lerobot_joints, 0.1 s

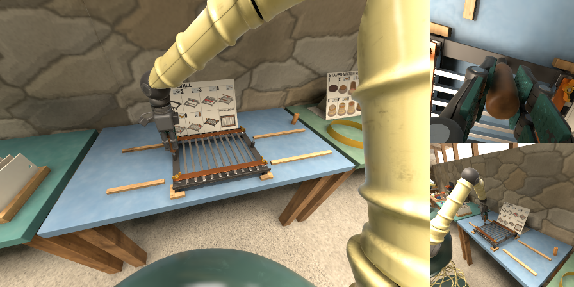R joints 144 -1 51 105 -33 -55 144, 583 180 141, 0 0 -100, 98 21 0, 25. Torso joints 465. Base. Head 0 41. Camera 135 0 522, 76 0 -65, 0 -100 0
{"j1.pos": 144.0, "j2.pos": -0.5, "j3.pos": 51.1, "j4.pos": 104.6, "j5.pos": -33.4, "j6.pos": -55.4, "j7.pos": 143.8, "grip.pos": 23, "t1.pos": 464.9, "forward.pos": 0.0, "left.pos": 0.0, "turn_left.pos": 0.0, "pan.pos": -0.1, "tilt.pos": 40.5}

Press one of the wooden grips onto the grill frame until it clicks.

{"j1.pos": 143.7, "j2.pos": -0.8, "j3.pos": 50.8, "j4.pos": 104.9, "j5.pos": -33.6, "j6.pos": -54.7, "j7.pos": 143.8, "grip.pos": 0, "t1.pos": 464.9, "forward.pos": 0.0, "left.pos": 0.0, "turn_left.pos": 0.0, "pan.pos": -0.2, "tilt.pos": 40.5}
